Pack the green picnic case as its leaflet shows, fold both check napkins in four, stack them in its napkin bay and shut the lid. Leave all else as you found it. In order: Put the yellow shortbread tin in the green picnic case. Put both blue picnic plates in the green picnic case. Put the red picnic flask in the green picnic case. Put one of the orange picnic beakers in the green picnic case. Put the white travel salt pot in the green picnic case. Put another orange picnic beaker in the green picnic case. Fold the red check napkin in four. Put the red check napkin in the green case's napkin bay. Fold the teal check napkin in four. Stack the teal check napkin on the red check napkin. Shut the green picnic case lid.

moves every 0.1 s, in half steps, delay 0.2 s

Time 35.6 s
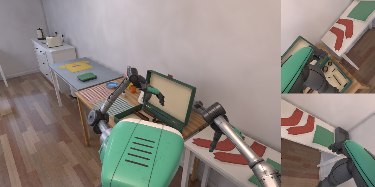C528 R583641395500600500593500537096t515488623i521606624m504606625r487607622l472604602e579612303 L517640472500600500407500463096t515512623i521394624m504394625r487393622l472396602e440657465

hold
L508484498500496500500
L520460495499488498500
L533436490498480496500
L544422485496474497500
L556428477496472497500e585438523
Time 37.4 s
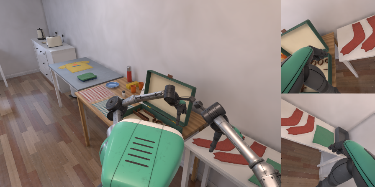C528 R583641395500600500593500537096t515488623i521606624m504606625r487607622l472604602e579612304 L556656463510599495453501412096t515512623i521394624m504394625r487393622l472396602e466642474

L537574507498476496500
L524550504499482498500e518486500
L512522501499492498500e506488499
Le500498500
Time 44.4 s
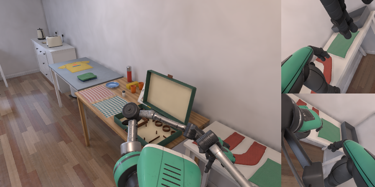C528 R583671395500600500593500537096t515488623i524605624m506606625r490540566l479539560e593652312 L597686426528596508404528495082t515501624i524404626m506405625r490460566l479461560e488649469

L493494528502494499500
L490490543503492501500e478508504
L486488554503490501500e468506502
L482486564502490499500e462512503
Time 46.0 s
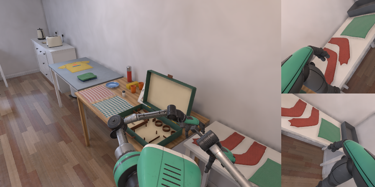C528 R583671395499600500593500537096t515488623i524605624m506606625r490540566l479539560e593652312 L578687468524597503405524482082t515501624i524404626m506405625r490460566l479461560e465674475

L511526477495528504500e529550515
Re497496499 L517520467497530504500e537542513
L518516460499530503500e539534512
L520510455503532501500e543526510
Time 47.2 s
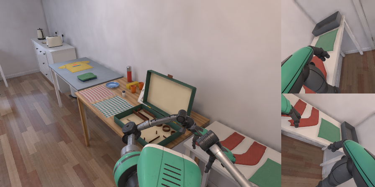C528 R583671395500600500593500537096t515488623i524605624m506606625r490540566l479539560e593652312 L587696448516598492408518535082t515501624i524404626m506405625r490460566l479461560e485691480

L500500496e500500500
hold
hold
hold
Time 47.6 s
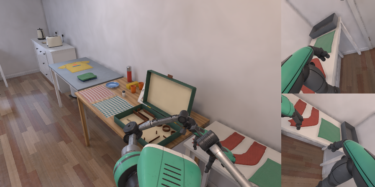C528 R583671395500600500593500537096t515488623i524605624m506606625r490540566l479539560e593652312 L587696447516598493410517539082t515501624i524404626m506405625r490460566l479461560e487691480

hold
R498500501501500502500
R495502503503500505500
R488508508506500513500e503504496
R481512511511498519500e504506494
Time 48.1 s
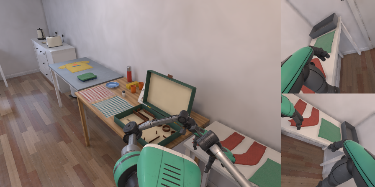C528 R583671395499600501593501537096t515488623i524605624m506606625r490540566l479539560e593652311 L587696447516598493409517539082t515501624i524404626m506405625r490460566l479461560e487691480

R472514516515498526500e505508488
R464514518517500534500e506510486
R454514520521502543500e507512483
R447510524523506551500e508514480
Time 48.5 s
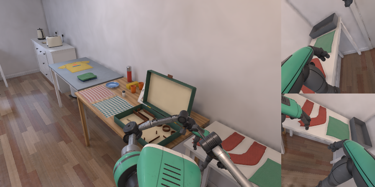C528 R578674398483598509591512539096t515488623i524605624m506606625r490540566l479539560e594653310 L587696447516598493409517539082t515501624i524404626m506405625r490460566l479461560e487691480

R440502523524508559500e509516478
R434490523527512569500e509518478
R429476523527516578500e510520471
R432462520523520589500e509522473
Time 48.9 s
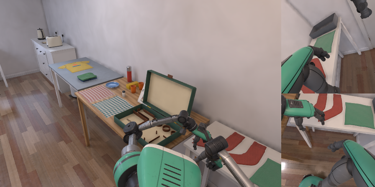C528 R565675404449582526583540539096t515488623i524605624m506606625r490540566l479539560e596656307 L587696447516598493409517539082t515501624i524404626m506405625r490460566l479461560e487691480

R440442518521524599500e510526466
R455424517519530607500e508526463
R475408517514534616500e507530465
R500398513509536623500e507532463
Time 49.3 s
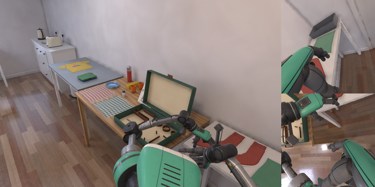C528 R550663409417530547550578538096t515488623i524605624m506606625r490540566l479539560e598660301 L587696447516598493409517539082t515501624i524404626m506405625r490460566l479461560e487691480

R532392511505538629500e506530462
R564392509501540635500e503530461
R597410504497540640500e503536456
R630432497495540645500e500534458
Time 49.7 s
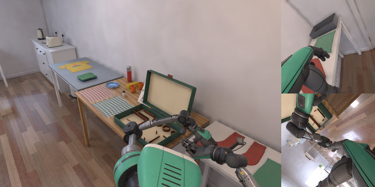C528 R551642413432466566490592537096t515488623i524605624m506606625r490540566l479539560e599665293 L588696447516598493410518539082t515501624i524404626m506405625r490460566l479461560e487691480

R653460490494540648500e497532457
R661486479495540645500
R657508466499538639500
R644526452502538632500
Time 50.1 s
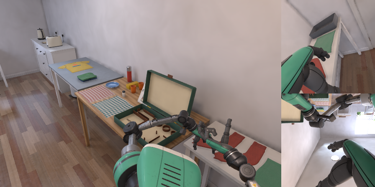C528 R584626413521440577421536550096t515488623i524605624m506606625r490540566l479539560e598671284 L587696447516598493409517539082t515501624i524404626m506405625r490460566l479461560e487691480

R628546442504538627500
R610562433506538622500
R589578428506538617500
R569590422505540611500e482508464
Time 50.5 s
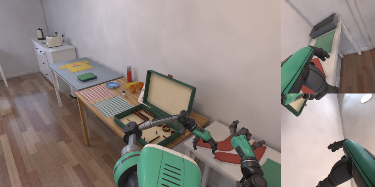C528 R616635402577490563438464570096t515488623i524605624m506606625r490540566l479539560e597676276 L587696447516598493409517539082t515501624i524404626m506405625r490460566l479461560e487691480

R549598418504542605500
R530600416504544596500
R513600418502544590500
R495596418498544583500
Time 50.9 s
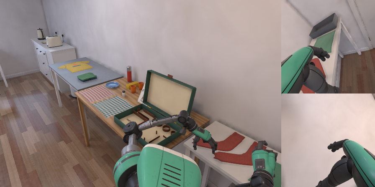C528 R629656385576551541502435576096t515488623i524605624m506606625r490540566l479539560e593679268 L587696447516598493409517539082t515501624i524404626m506405625r490460566l479461560e487691480

R483590419497544575500
R475580421494544565500
R470570425492540557500
R466560430491536551500
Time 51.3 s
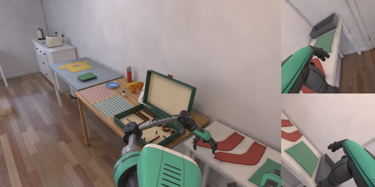C528 R627678367545586521558453567096t515488623i524605624m506606625r490540566l479539560e589681262 L587696447516598493409517539082t515501624i524404626m506405625r490460566l479461560e487691480

R465552437491534545500
R466542443489530537500
R468532453488524530500
R473524462490520525500e498504496
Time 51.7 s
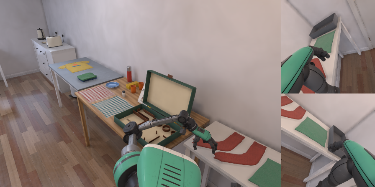C528 R619691352517598508585481550096t515488623i524605624m506606625r490540566l479539560e586681257 L587696447516598493409517539082t515501624i524404626m506405625r490460566l479461560e487691480

R479516470493516517500e500506500
R487512478495510512500
R491506486496506506500
hold
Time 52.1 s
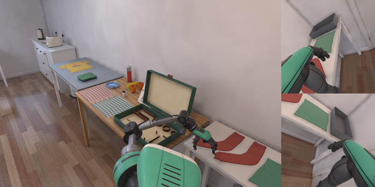C528 R613696345502600501592498538096t515488623i524605624m506606625r490540566l479539560e585682256 L587696447516598493409517539082t515501624i524404626m506405625r490460566l479461560e487691480

hold
hold
B500503500
B501512502
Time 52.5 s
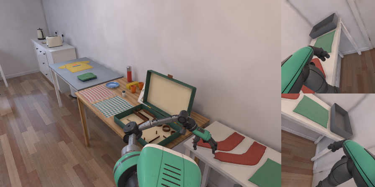C528 R612696343500600500593500537096t515488623i524605624m506606625r490540566l479539560e585682255 L587696447516598493409517539082t515501624i524404626m506405625r490460566l479461560e487691480

B501523503
B502535505
B502545507
B503554508
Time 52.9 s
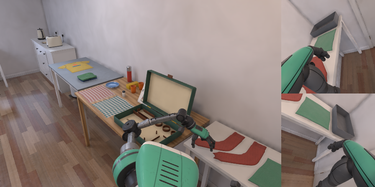C528 R610696350500600500593500537096t515488623i524605624m506606625r490540566l479539560e584682260 L585696453516599494409517538082t515501624i524404626m506405625r490460566l479461560e485691485

B503560508
B504564509
L499500503 B503566509
B503566509
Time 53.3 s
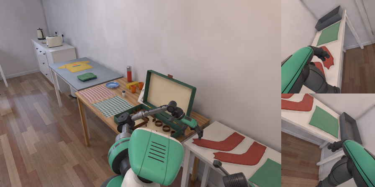C528 R603696375500600500592500539096t515488623i524605624m506606625r490540566l479539560e578682283 L575696477516599494408517536082t515501624i524404626m506405625r490460566l479461560e475691505

B503564509
B503559509
B503552507
B502543506
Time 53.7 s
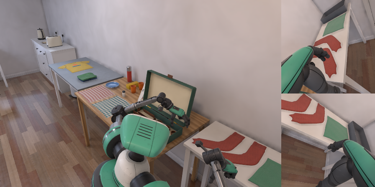C528 R593696404500600500591500542096t515488623i524605624m506606625r490540566l479539560e571682311 L562696506516598494407517534082t515501624i524404626m506405625r490460566l479461560e462691530

B502532505
B501521503
hold
B500503500
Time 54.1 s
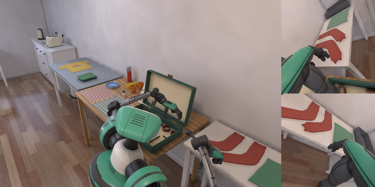C528 R586696422501600500590500543096t515488623i524605624m506606625r490540566l479539560e566682330 L554696523517598494407518532082t515501624i524404626m506405625r490460566l479461560e452691547

hold
B500502500
B500503501
B500504501
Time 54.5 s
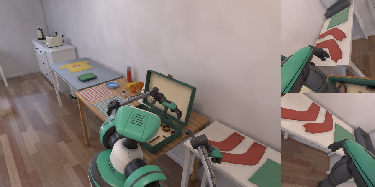C528 R586696422500600500590500543096t515488623i524605624m506606625r490540566l479539560e565682333 L554696523516598495407517532082t515501624i524404626m506405625r490460566l479461560e451691550

B501505501
B501506501
B500507501
B500507501
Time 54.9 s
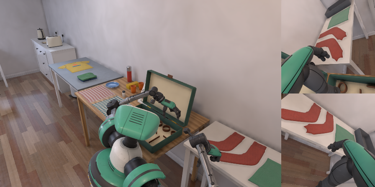C528 R585696425500600500590500544096t515488623i524605624m506606625r490540566l479539560e565682335 L553696526516598494407517532082t515501624i524404626m506405625r490460566l479461560e450691551

B501508501
B501509501
B500509501
B500510501
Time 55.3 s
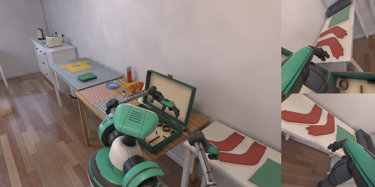C528 R584696428500600500590500544096t515488623i524605624m506606625r490540566l479539560e564682338 L551696529517598495407517532082t515501624i524404626m506405625r490460566l479461560e449691554

B501510502
B501511502
B500511502
B500511501
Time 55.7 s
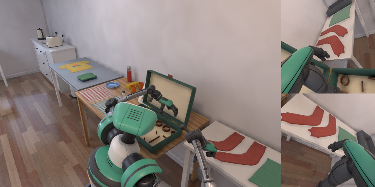C528 R582696433500600500590500544096t515488623i524605624m506606625r490540566l479539560e562682342 L549696533517598495407517531082t515501624i524404626m506405625r490460566l479461560e447691558

B501511501
B501511501
B501511502
B501511502
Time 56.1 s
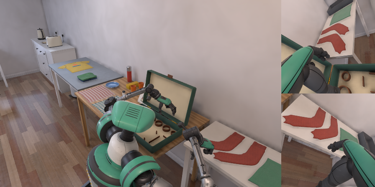C528 R580696437500600500589500545096t515488623i524605624m506606625r490540566l479539560e561682347 L547696538517598495406517531082t515501624i524404626m506405625r490460566l479461560e444691562

B501511502
B500510501
B500510501
B500510501
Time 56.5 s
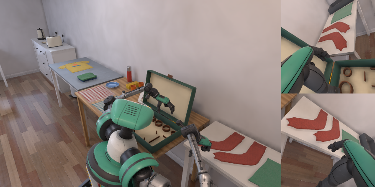C528 R579696442500600500589500545096t515488623i524605624m506606625r490540566l479539560e560682352 L545696542517598495406517530082t515501624i524404626m506405625r490460566l479461560e442691566

B501509502
B501508501
B501507501
B500507501
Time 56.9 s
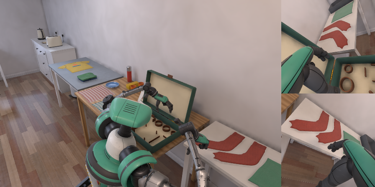C528 R577696446500600500589500546096t515488623i524605624m506606625r490540566l479539560e558682356 L542696547517598495406517530082t515501624i524404626m506405625r490460566l479461560e439691570

B500506501
B500505501
B500504501
B500503500
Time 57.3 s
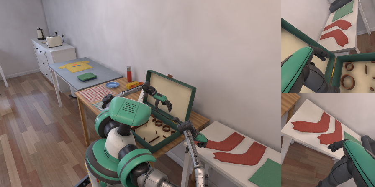C528 R576696449500600500589500546096t515488623i524605624m506606625r490540566l479539560e557682359 L541696549517598495406517530082t515501624i524404626m506405625r490460566l479461560e438691573

B500502500
hold
hold
hold
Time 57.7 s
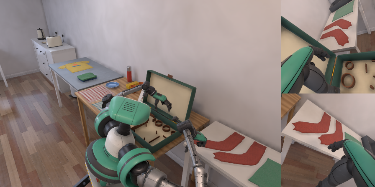C528 R575696450500600500589500546096t515488623i524605624m506606625r490540566l479539560e557682360 L540696550517598495406517530082t515501624i524404626m506405625r490460566l479461560e437691574

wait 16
B498506508
B493517521
B488529536
B484538546
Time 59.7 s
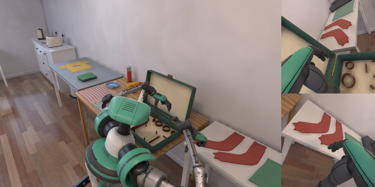C528 R575696451500600500589500547096t515488623i524605624m506606625r490540566l479539560e557682361 L540696551516599495406517529082t515501624i524404626m506405625r490460566l479461560e436691574

B483541550
B484538547
B487530539
B492520525
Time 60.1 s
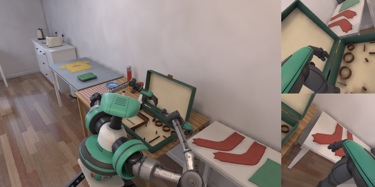C528 R560696477500600500582500557096t515488623i524605624m506606625r490540566l479539560e554682385 L512696572517598497403517517082t515501624i524404626m506405625r490460566l479461560e407691581

hold
B501506502
B502510500
B504517500
